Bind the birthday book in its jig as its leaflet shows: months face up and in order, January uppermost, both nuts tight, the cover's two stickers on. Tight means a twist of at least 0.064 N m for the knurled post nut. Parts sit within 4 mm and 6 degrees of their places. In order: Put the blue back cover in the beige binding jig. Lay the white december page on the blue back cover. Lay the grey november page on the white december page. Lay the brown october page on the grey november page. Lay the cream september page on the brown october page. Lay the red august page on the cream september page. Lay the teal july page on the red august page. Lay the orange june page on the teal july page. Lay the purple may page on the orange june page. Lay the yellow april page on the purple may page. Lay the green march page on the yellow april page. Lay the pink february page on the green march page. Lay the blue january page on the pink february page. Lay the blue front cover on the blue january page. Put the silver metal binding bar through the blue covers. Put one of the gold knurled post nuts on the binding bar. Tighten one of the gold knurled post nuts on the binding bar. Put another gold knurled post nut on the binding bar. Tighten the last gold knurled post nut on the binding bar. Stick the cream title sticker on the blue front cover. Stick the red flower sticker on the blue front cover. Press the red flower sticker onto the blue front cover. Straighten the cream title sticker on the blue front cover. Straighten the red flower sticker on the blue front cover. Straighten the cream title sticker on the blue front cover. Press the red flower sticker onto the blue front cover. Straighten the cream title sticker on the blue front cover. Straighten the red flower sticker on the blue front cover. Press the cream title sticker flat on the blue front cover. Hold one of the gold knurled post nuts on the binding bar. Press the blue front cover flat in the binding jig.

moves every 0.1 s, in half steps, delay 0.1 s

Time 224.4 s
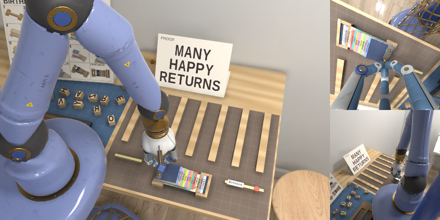C552 R483709369499600500410500543000t500492647i506503646m493503646e456571358

R503510499498592499500
R503510499498612499500i499501499m501500499
R503510499498616499500
R501510498498616499500
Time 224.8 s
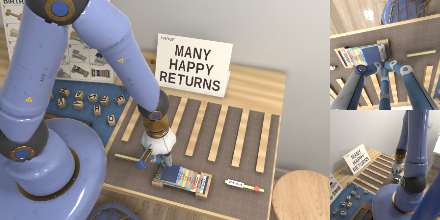C552 R483709369500600500455500590000t500491647i506503646m494503646e454571363

R501510498498618499500
R501510498500616500500m502499499
R500508500500616500500m503498499
R500508500498616499500m504497499
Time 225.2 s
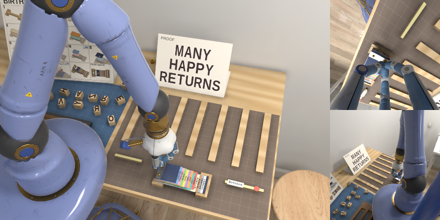C552 R483710369500600500529500596000t500492646i507504646m494504645e453571369

R498508499497616501500e498512542
R498510499499618502500m505497498e498514542
R498510499500616500500m505496498e497514538
R498510499498616499500i498499500m505495498e497514538
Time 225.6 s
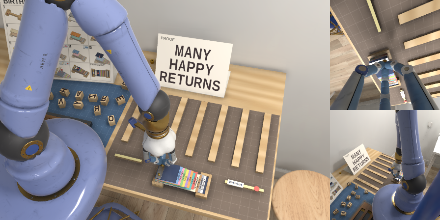C552 R483710369500600500596500529000t500492646i507503646m494504646e451573377

R498510499497616501500i496499499m506495497e499516539
R497510501500616500500i494499499m506495497e499518540
R497510501500616500500i492499499e498520542
R497510501499616502500i491499498m506495497
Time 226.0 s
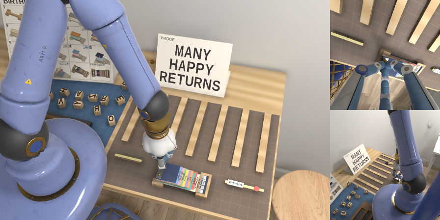C552 R483710369500600500584500446000t500492647i507503646m494503646e449575384

R497510501499616502500i490499497m503497498
R497510501498614499500i490500496m502499498
R497510501498616499500i489500496
R497510501500616500500i494501498m503500499
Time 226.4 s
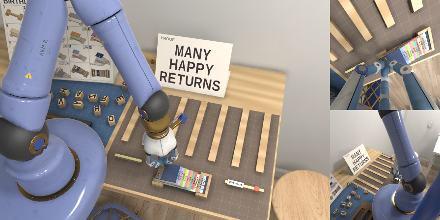C552 R483710369500600500514500401000t500491647i505503646m493503646e446578393

R497510501500618500500i497500499m502500500
R499510502500618500500i498501499e495532543
R499510502500616500500i499501500m504500500
R501510503500616500500m505500499
